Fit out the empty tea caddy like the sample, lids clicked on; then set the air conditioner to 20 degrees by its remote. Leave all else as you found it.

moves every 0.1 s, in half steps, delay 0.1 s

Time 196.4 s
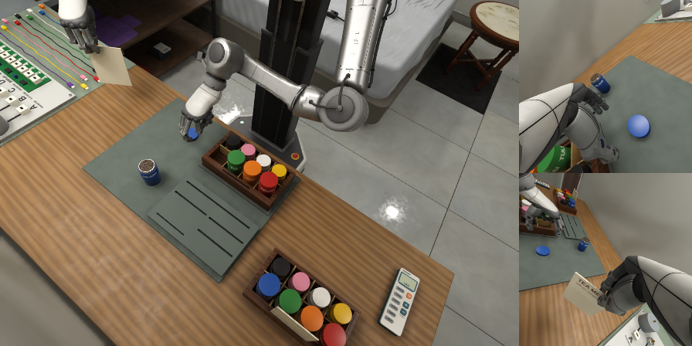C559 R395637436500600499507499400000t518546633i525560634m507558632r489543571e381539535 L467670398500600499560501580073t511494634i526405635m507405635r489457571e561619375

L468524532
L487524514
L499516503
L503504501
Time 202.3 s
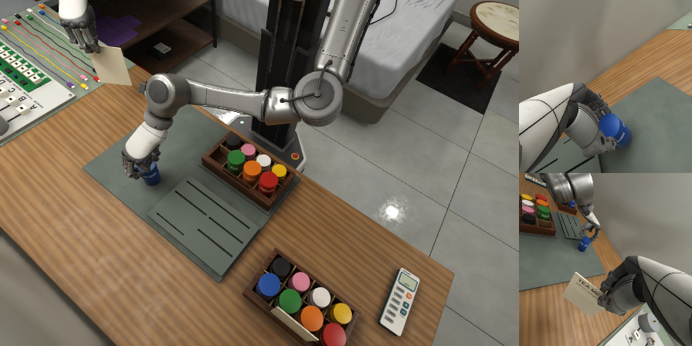C559 R396636436500600499507499400000t518546633i525560634m507558632r489543571e381539535 L440668358496600503559500581042t514480634i526421635m507422635r489453560e546607368

L506530501t505458486
L504524502t505458486
Lt505458486
Lt505458486
L504518502t505458486
L504502502t505458486e498494497
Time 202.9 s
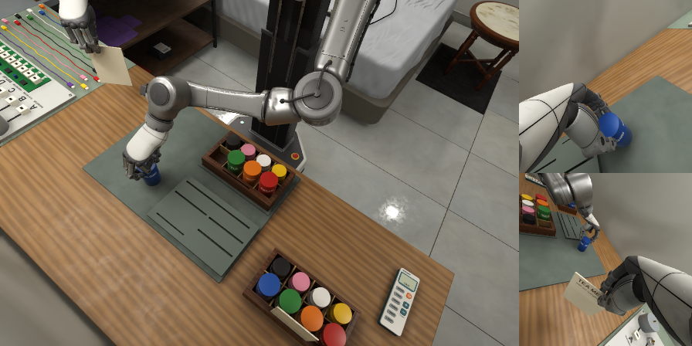C559 R396637436500600499507499400000t518546633i525560634m507558632r489543571e381539534 L440669358496600502559500581042t514480634i526422635m507423634r489453560e546608369

L507486503500500500500t505458486e502488492
L519476506t505458486
L536464514500502500500t505458486
L565458523499504498500t505458486
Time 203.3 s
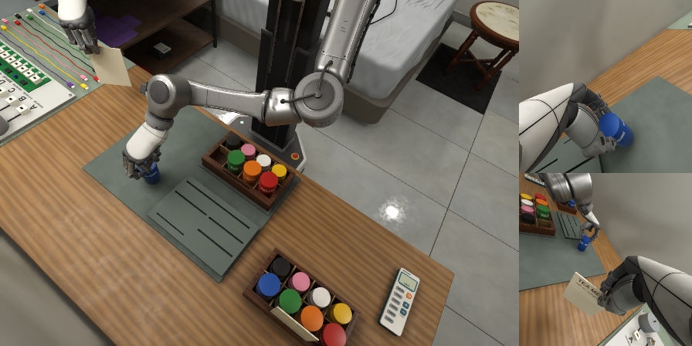C559 R395637436500600500507500400000t518546633i525560634m507558632r489543571e381539534 L441667358496600502559500581042t514480634i526422635m507422635r489453560e547606367

L585456531499504498500t505458486
L597456535499504498500t505458486e576482477
L598456537499504496500t505458486
L597454535499506496500t505458486
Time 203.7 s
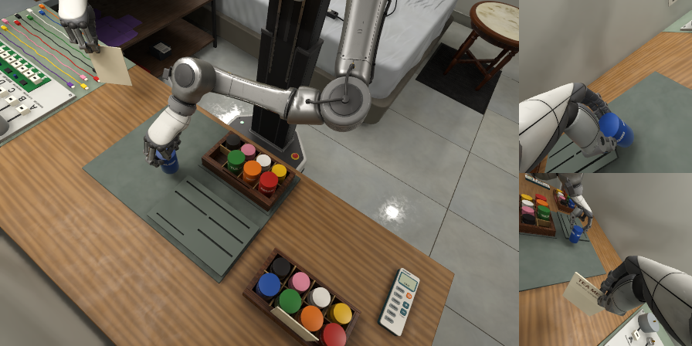C559 R396637436500600499507499400000t518546633i525560634m507558632r489543571e381539535 L459658365497600501561502579042t514480634i526422635m507422635r489453560e565603362

L597456535499506496500t505458486
L600454536499506496500t505458486
L597456535t505458486e574470491
L585460531501504497500t505458486
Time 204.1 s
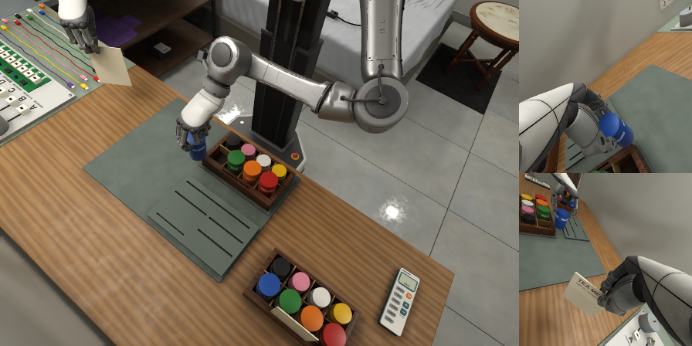C559 R395637436500600500507500400000t518546633i525560634m507558632r489543571e381539535 L477650372498600500564501577042t514480634i526422635m507422635r489453560e578601361

L566470525501504497500t505458486
L539482514t505458486
Lt505458486
Lt505458486
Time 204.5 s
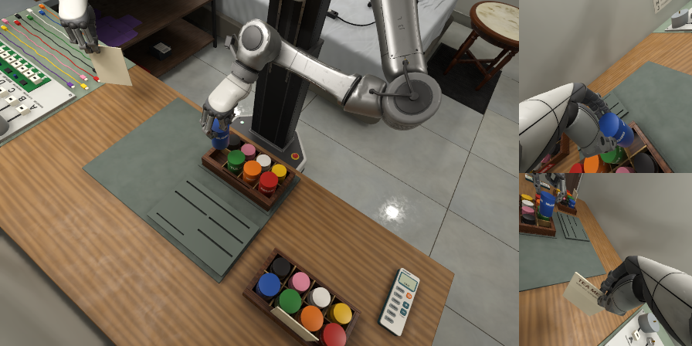C559 R396637436500600500507500400000t518546633i525560634m507558632r489543571e381539535 L490643377499600500566501575042t514480634i526422635m507422635r489453560e589596361

Lt505458486
Lt505458486
L502506499t505458486
L502516499497500502500t505458486
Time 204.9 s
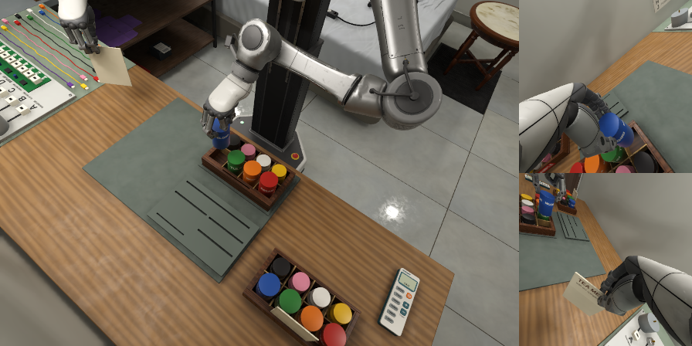C559 R396637436500600500507500400000t518546633i525560634m507558632r489543571e381539535 L490644377500600500566500575042t514480634i526422635m507422635r489453560e589597361

L502528499t505458486
L503538501t505458486
L503544501t505458486
L503546501t505458486e505518511
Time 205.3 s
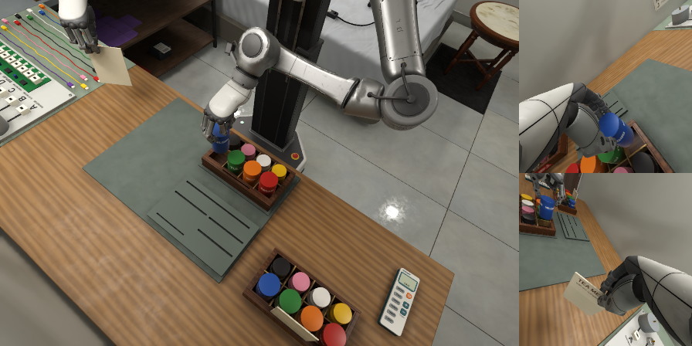C559 R396637436500600500507500400000t518546633i525560634m507558632r489543571e381539535 L490650376499600499566502575042t514480634i526422635m507422635r489453560e590601363

L503544501t505458486m499521492e502516511
L503546501t505458486e504518512
L504544502t505458486e504520512
L503540501t505458486e504518512
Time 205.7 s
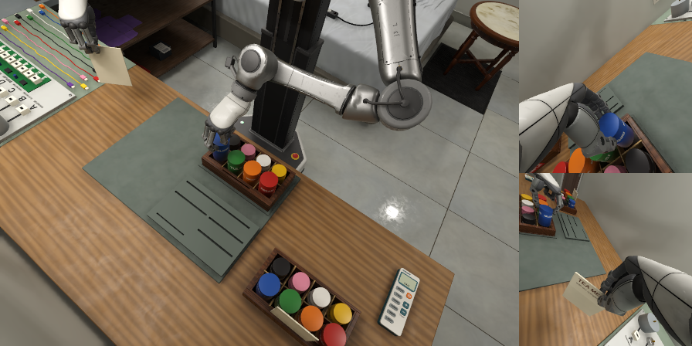C559 R396637436500600500507500400000t518546633i525560634m507558632r489543571e381539535 L490660376499600498566502575042t514480634i526422635m507422635r489453560e591605366

L504534502t505458486e502514511
L503522501t505458486
L501510502t505458486
Lt505458486
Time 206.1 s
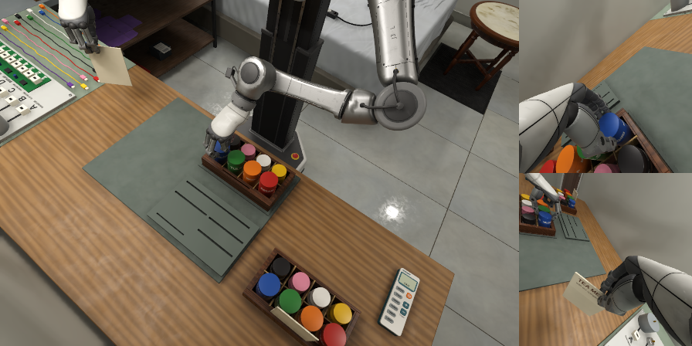C559 R396637436500600500507500400000t518546633i525560634m507558632r489543571e381539535 L490667376499600499566502575042t514480634i526422635m507422635r489453560e591607367

L503500501t505458486
Lt505458486
Lt503467491i498516496m500516494
Lt501489498i499505499m500506498
L503502501t500501500i500499500m500500501
Lm500499500
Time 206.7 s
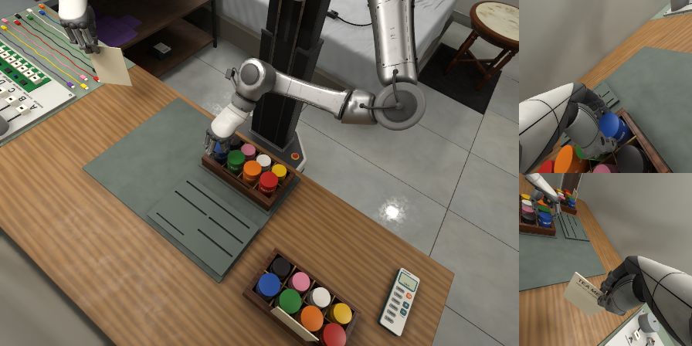C559 R396637436500600500507500400000t518546633i525560634m507558632r489543571e381539534 L490667376499600498566502575044t513482634i526421635m507422635r489453560e592607368

Li500499500
Lt500499500i500499500m500499500
Lt500502500i500497500m500497500
Lt499505500i500493500m500493500r500501503
Lt499508500i499491500m500490500r500503506
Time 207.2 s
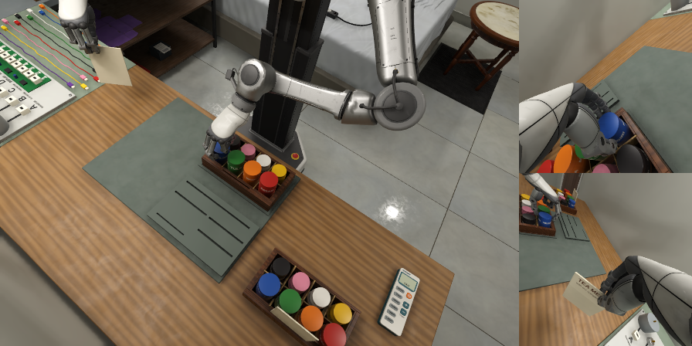C559 R396637436500600500507500400000t518546633i525560634m507558632r489543571e381539534 L490667376499600498566502575052t513484634i526416635m507417635r489453561e592607368

R503494501 L501494502t499506500i499492500m500492500r500503507
R506480498 L503480501t500503500i500496500r500502507
R514470493500502500500 L506466498500502500500i500499500
R535476476503506501500 L514466493500504500500t500499500r500500503
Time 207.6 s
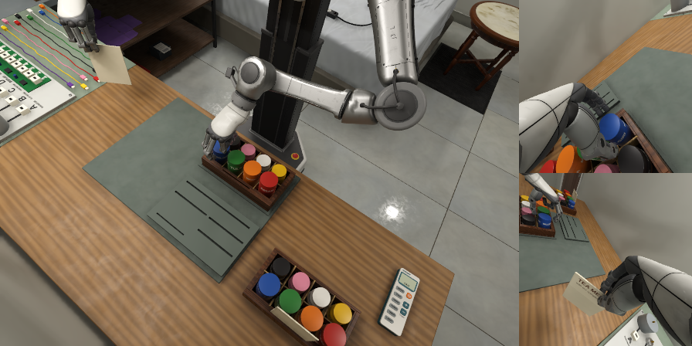C559 R396634435500600500506500400000t518546633i525560634m507558632r489543571e381537535 L490664376499600498566502575065t512490634i526409635m507410635r489457570e592606367

R555486460503510501500 L525474483500506500500
R575494443503512501500 L540482470500510500500r500500501
R586496434503514501500 L557486459500512500500e565440489
R590496430504514502500 L566488452500514500500e575430492
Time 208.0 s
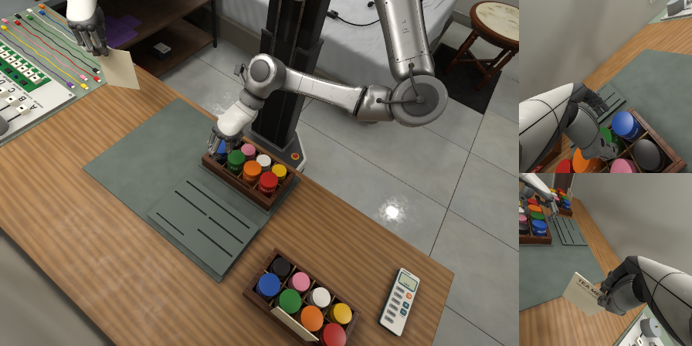C559 R410632425500600502498502400000t518546633i525560634m507558632r489543571e379543522 L498660370499600498571502571064t512489634i526409635m507410635r489457571e601597365

R590496430504516502500e494532385 L570486450501516502500e577424498
R592496432503516501500e502528380 L570486450501518502500e573422503
R590496433503516501500 L571486451500518500500
R587496433503514501500 L571488451502516499500
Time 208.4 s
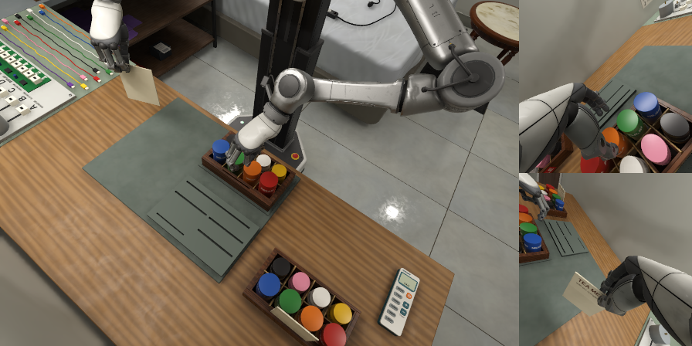C559 R428632410500600505486505401000t518546633i525560634m507558632r489543571e379549498 L512657360499600498579502561064t512489634i526409635m507410635r489457571e617581365

R587496433503514501500 L568488451502516499500
R587496433504514502500e541516370 L568486451500516500500
R587496433504516502500e551510370 L568486451500516500500
R590496433503516501500e558512380 L570486450500516500500
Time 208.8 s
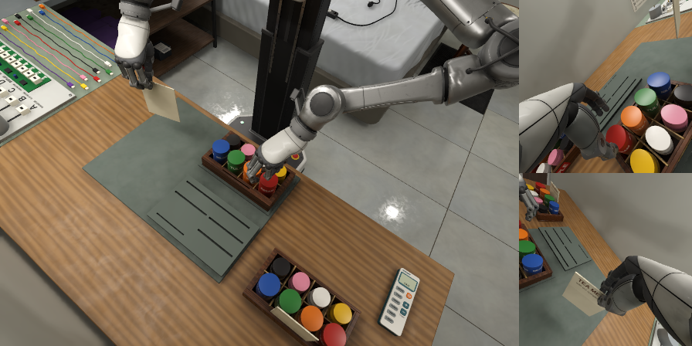C559 R446631395500600508476508403000t518546633i525560634m507558632r489543571e387553472 L526655349499600499586501551064t512489634i526409635m507410635r489457571e628566369

R588496434503516501500e565510387 L568486451500516500500
R586494434503514501500e571508395 L566484452502516499500
R586498434503514501500e579510400 L568488454502518499500
R586496434503516501500e585508405 L566486452500518500500
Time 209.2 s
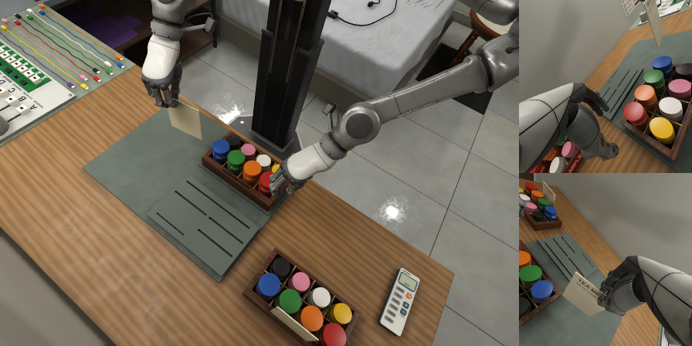C559 R462631383501599511466511406000t518546633i525560634m507558632r489543571e397554454 L538653340500600500591501542064t512489634i526409635m507410635r489457571e632556371

R583496438503516501500 L564488456500516500500
R570494447503512501500 L553486461500512500500
R557494459500510500500 L543488471502510499500
R548496464500508500500 L538490474502510499500
